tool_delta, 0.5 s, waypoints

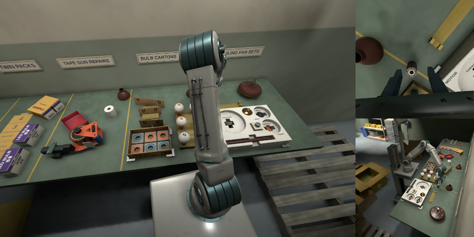R 186 552 634, 0 100 -1, 74 0 -67, 50. Base. Camera 669, 0 79 62, 100 0 0

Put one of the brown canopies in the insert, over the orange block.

R532366510500500475500
